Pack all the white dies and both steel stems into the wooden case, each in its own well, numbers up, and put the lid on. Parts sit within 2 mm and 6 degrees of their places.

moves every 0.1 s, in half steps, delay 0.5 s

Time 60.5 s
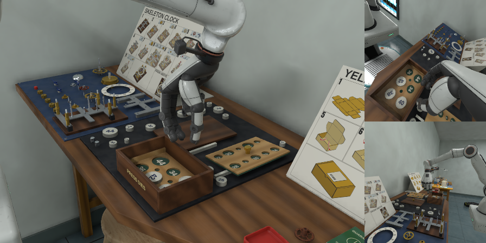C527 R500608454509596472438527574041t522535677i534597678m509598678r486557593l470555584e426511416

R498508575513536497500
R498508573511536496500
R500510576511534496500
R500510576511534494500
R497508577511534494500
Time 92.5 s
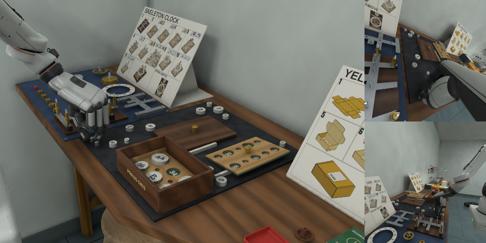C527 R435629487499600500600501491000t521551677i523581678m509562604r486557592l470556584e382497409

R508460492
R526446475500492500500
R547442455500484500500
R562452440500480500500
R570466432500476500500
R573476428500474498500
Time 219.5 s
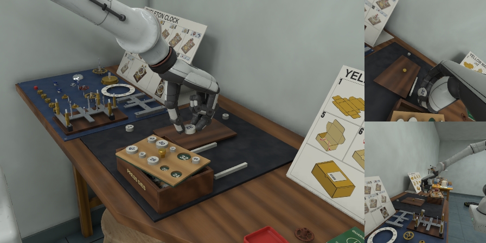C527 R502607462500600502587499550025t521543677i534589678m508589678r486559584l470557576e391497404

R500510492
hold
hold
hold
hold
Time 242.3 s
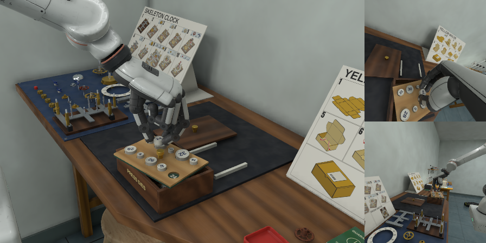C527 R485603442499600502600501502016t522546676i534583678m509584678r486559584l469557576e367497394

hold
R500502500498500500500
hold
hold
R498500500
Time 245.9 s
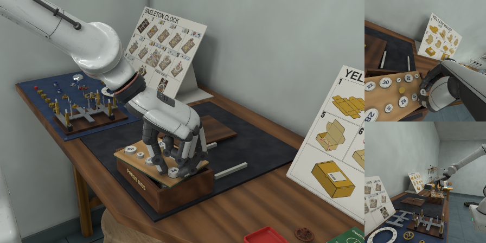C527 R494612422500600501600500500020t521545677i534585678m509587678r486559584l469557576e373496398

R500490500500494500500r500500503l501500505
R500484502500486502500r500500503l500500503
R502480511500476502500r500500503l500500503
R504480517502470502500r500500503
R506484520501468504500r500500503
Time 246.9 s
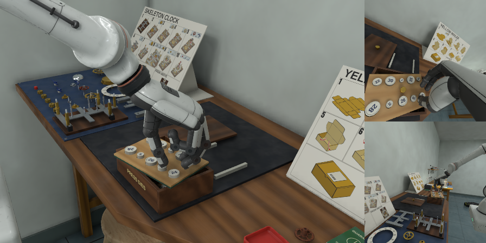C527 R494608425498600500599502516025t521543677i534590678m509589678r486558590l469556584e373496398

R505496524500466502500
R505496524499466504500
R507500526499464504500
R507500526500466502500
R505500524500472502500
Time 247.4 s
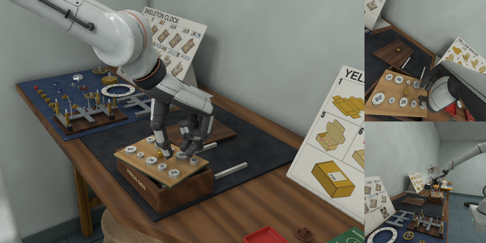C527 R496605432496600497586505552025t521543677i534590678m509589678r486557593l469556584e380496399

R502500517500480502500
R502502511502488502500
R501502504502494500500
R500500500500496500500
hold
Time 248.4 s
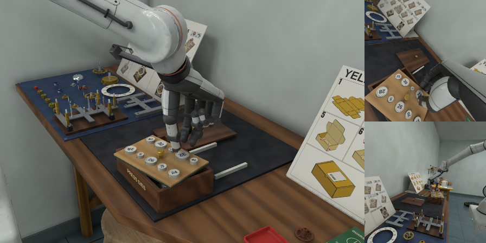C527 R499605441495600493557509582025t521543677i534590678m509589678r486557594l469556584e394497401

R498492500502494500500
R498486500502486498500i500499500m500499500
R495482497502476498500t500504499i500497499m500497499r500500498l501500499
R490482498502468498500t500502500i500498500m500499500r499500500l501500501
R486486497504464499500t500503499i500498499m500498499r500500499l501500500
R480492496504464501500t500499500i500501500m500501500r500500501l500500501
R480498496504464501500
R480502496504464501500t500499501i500501501
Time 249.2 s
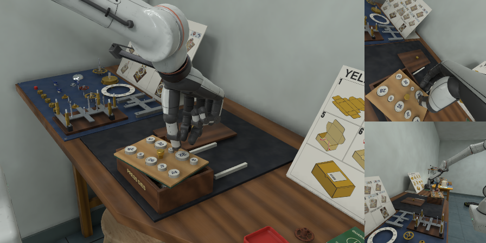C527 R498604441495600494553508585025t521543677i534590678m509589678r486557594l469556584e394497401

R481504494504462501500
R481504494504462501500
R480504496503464503500
R480506496502464502500
R484506497502470502500
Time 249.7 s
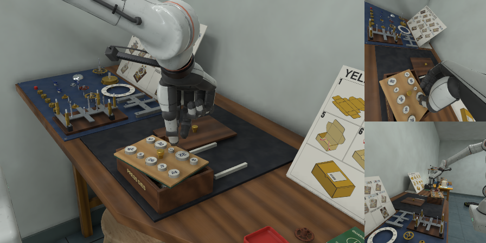C527 R495601441499600496526504596020t522546676i534588678m509588677r486557593l470556584e397498401

R486506497502476502500
R490506498502484502500
R494504499502490502500
hold
hold
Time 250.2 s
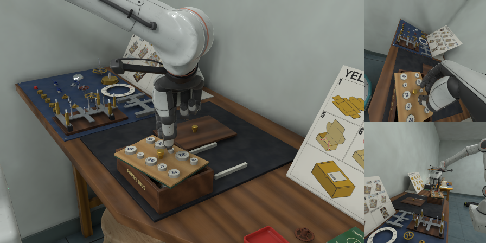C527 R490602440501600499491501600022t521545677i534588678m509588678r486557594l470556585e403499401

hold
hold
hold
R491516496
R483532492
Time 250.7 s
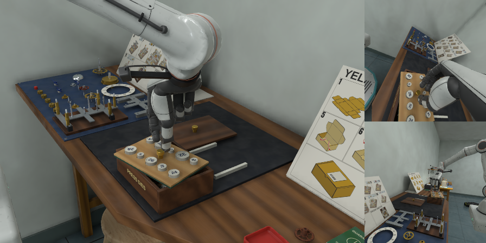C527 R488604440500600501474499597022t521545677i534588678m509588678r486557594l470556585e407500401

R487532495
R495522497
R498512500
R500508500
hold
hold
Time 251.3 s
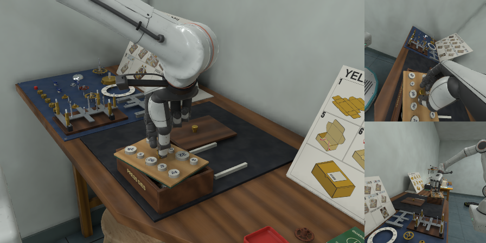C527 R486607439499600501474499597022t521545677i534588678m509588678r486557594l470556585e407500401

hold
Rt500506500i500494500m500496501
hold
Rt500506500i500493500m500495500
Rt500505499i500493499
Rt500505499i500493499m500499499
Rt500502499i499497499m500497499
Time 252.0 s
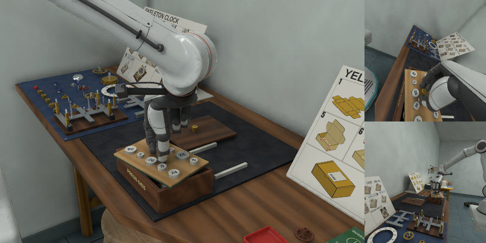C527 R486611439499600501474499597021t522545677i534588678m509588678r486557594l470556585e408501401

R498498498t500507498i499497499m499495498r500500497l501500498
Rt501510497i498496498m499494498r500500496l501500496
Rr500500496
Ri499495498r500500496l501501496
Rm500495498r500500496l501501496
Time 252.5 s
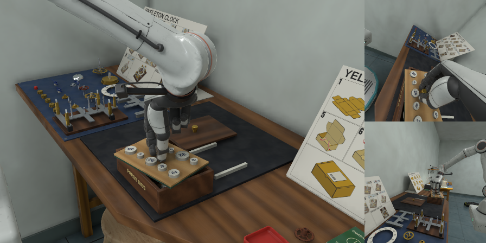C527 R486611439499600501474499597009t522552677i535579679m509584678r486557594l470556585e408501401

Rr500500496
Rr500501496l500501497
Rr500501496l500501497
hold
Rr499501497l500501497
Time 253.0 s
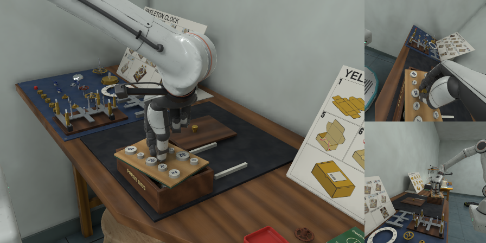C527 R486611439499600501474499597007t521553676i534579678m508583678r486557588l470557580e408501401

R498498500
Rr499502498
R498496500
hold
Rr500502498l500501499
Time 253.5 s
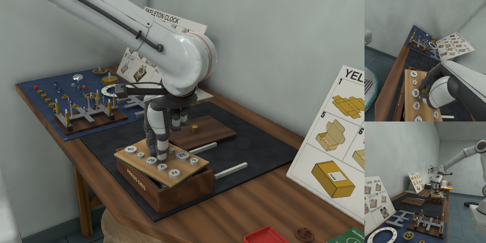C527 R486611439499600501474499597007t521553676i534579678m509583678r486558583l470558575e408501401

R498498500
hold
R498490500500506500500
R498482500502512500500
R500476500504518501500
R502474502504524501500
R503480507504522499500t501511497m500494498
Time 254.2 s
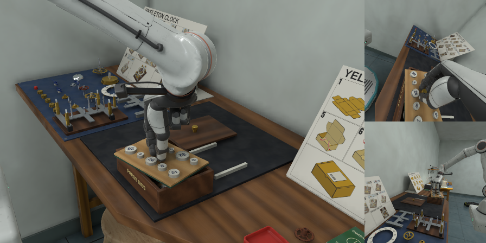C527 R486611439499600501474499597007t521553676i534579678m509583678r486561579l469560572e408501401

R504492511502518498500t501512496i498494498m500493497
R502500509502512500500t501513496
R501502504502508500500m500492497
hold
hold
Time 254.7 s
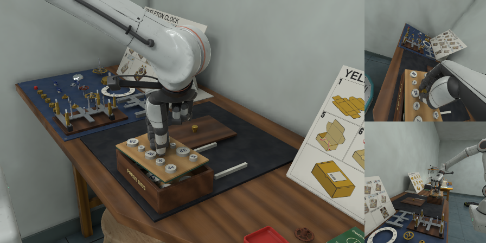C527 R486607439499600503487497599007t521553676i534579678m509583678r486561579l469560572e403499401

R498498500
hold
hold
R497502497500500502500
R495508497499500506500
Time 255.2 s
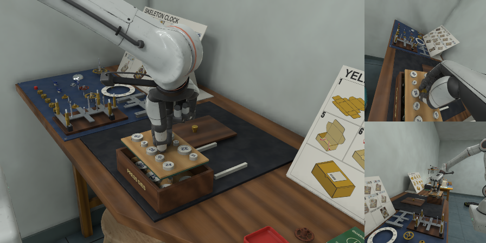C527 R487607441499600505498495600006t521553676i534579678m509583678r486561579l469560572e401499400

R495510497498500508500
R495508497498500508500
R497508497
R498508500
R502506498
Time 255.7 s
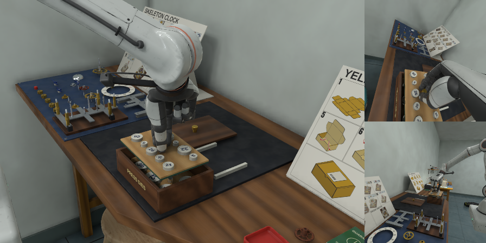C527 R487607441499600505498495600006t521553676i534579678m509583678r486561579l469560572e401499400

R504502499
R509500498
R509498498
R505498497
R500500498
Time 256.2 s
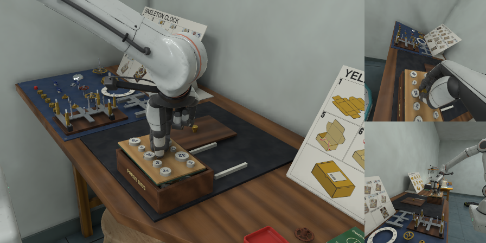C527 R485610440494600504498496600006t521553676i534579678m509583678r486561579l469560572e404500401

R498504500500500498500
R496506499501500496500
R494508501500500492500
R494506501500500490500
R494502499
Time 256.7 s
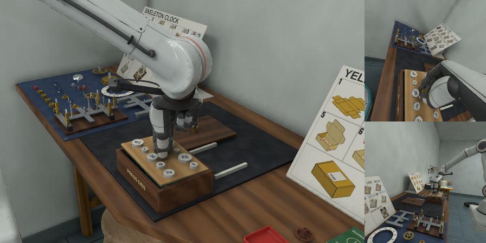C527 R487611440493600504498496600006t522553676i534579678m509583678r486561579l469560572e406500401

hold
R498498500
hold
hold
hold
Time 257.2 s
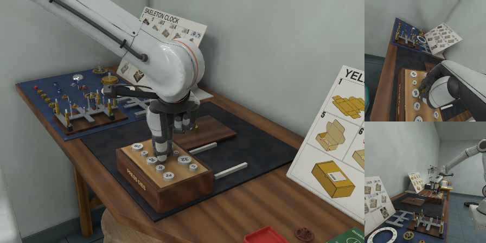C527 R487613440499600504498496600006t521553676i534579678m509583678r486561579l469560572e404499401

R496498499498500498500
R496502501499502496500
R496508501
R498516500
R498522500
R498522500
R498516502t502515495i499496499m500493496
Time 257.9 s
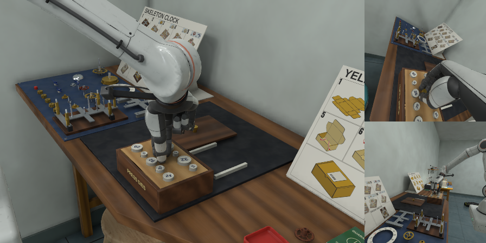C527 R487613440500600503498497600006t521553676i534579678m509583678r486561579l469560572e403499400

R498510500
R498504500
hold
hold
Rt501510497i499496498m499494497
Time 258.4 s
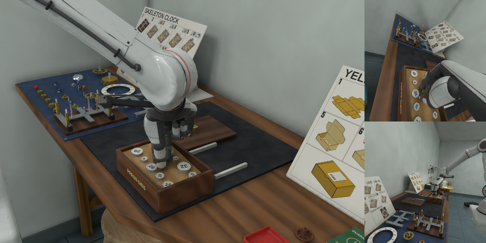C527 R486618440501600503499497600007t521552677i533578678m509582678r486561579l469560572e405500401

Rt500503499i500499499m500498499
Rt500499500i500501500m500501500
Rt500499500i500501500
Rt500498500i500502500m500502500
Rt500498500i500503500m500502500
Rt500494500i500507500m500506500r500499502l500499502
Rt500494500i500507500
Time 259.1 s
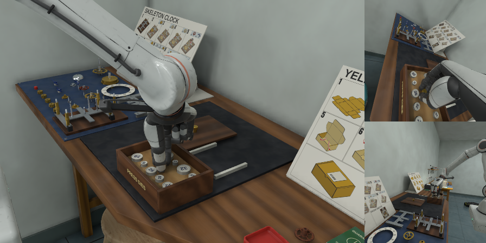C527 R486620440501600503499497600008t522552676i534579678m509584678r486561579l469560572e405500401

Rt500494500m500502500r500497509l500498506
Rt500496500m500498500r500498506l501497508
Rt500497500r500496506l501498505
Rr500498505l501500502
R500496500l501500502
R500480502
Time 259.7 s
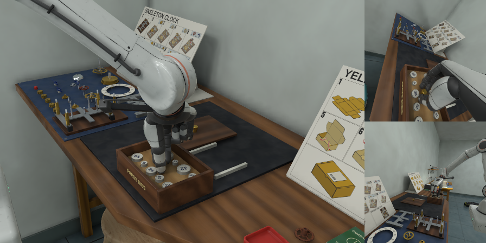C527 R486620440501600503499497600020t521547676i534586678m509590678r486560581l468559573e405500401

R502464509t500501501r500501502l500500502
R511456533500502500500t500502500r500501502l500500502
R522460560500504502500
R531474581500508502500t500502500
R535494590500510500500l501499501
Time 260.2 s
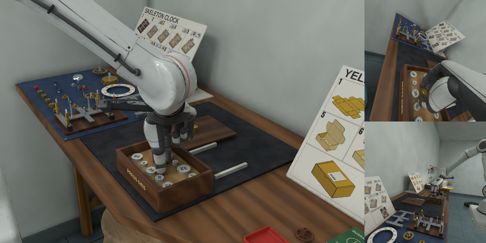C527 R486619440501600503499497600024t521543676i534588678m509588678r486556591l469557581e405500401

R537508594500510500500
R537512594500510498500
R537514592500510498500
R535514592500510498500
R535514592502510498500
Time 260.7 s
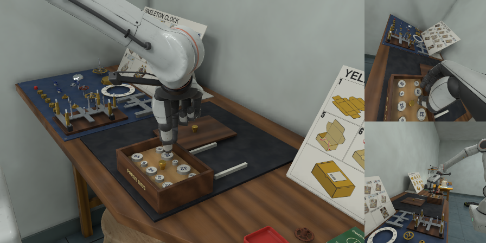C527 R491610452500600502502498600022t521544676i534588678m509588678r486557593l469556584e405500403

R533514589503510497500
R527514572503508497500
R521510554
R515508536502502498500i500499500
R508506518
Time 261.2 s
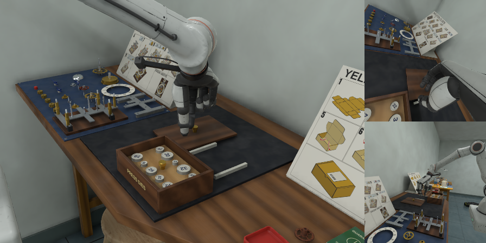C527 R501613477499600500511500599022t521545677i534588678m509588678r486557593l470556584e416505412

R503504507502502498500
hold
hold
R498498498500500498500
hold
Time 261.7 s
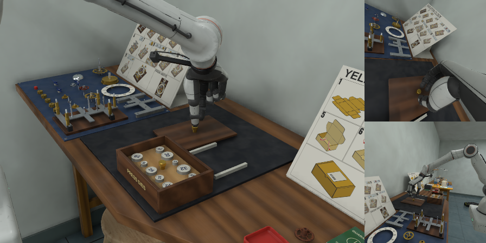C527 R508617496499600500517500599021t521545677i534588678m509588678r486557593l470556584e424511421

hold
R492516498
R486532499
R488534499
R496522499
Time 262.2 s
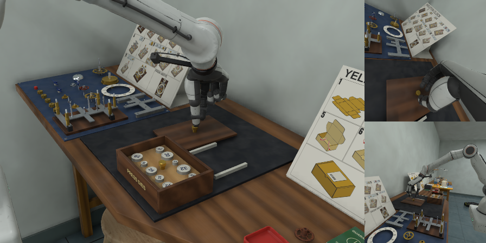C527 R509618497499600501518499598021t521545677i534587678m509588678r486557593l470556584e424511421

R498512500
R498506500
hold
hold
hold
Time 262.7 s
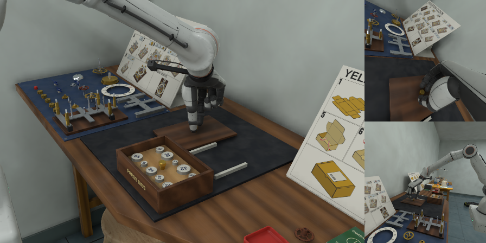C527 R507623497500600500518500598021t521545677i534587678m509588678r486557593l470556584e425512422

Rt500506500i500495500m500494500
hold
Rt500506500i500495500m500494500
Rt500505500i500495500m500499499
Rt500501500i500495500
Ri500497500
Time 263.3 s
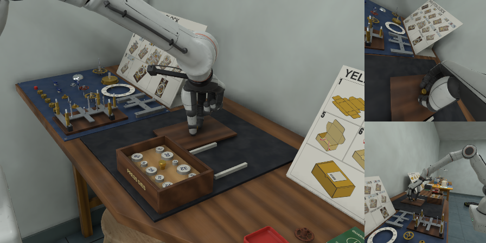C527 R507625497500600501518500598021t521545677i534587678m509588678r486557593l470556584e425512422

Rt500506498i499498499m500495499
Rt501511497i499497498m499493498r500500496l500500496
Rt501511497m499493498l501500496
Rr500500496l501501496
Rr500500496l501501496
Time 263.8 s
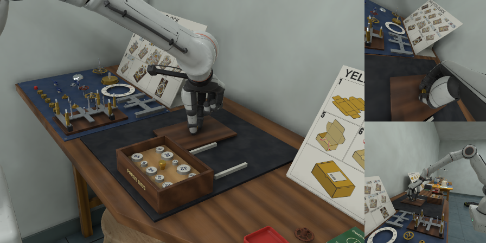C527 R507625497500600501518499598010t521551677i534580679m509584678r486557593l470556584e425512422

Ri499496499r500500496
Rt501510497r500501496l500501497
Rr500501496l500501497
Rm500493497r499501496l500501497
R500488498500502500500r499501496l500501497
R500470498500504500500
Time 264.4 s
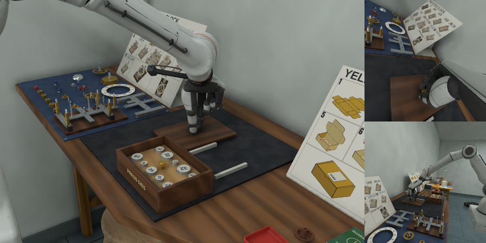C527 R507625497500600501517499598007t521553677i534580678m509583678r486557588l470556579e425512422

R498450498500512500500t501511496r500502498l500501498
R498436498500522500500t500512496i498495498m500493497
R497436495500528500500t500513496i498494498m500492497r500502499l500501499
R494440490502530498500t500513496r499502499
R492450482500528498500
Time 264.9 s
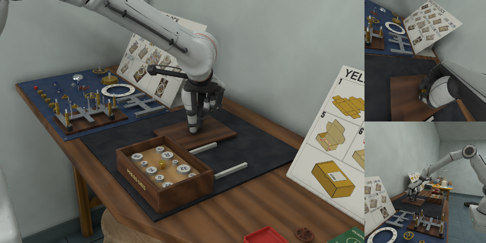C527 R507625497499600500518500598007t522553677i534580678m509583678r486558582l470558574e425512422

R490456471500530500500
R488466462500530500500
R485474456500530500500
R485480456500528500500
R485484456500528500500
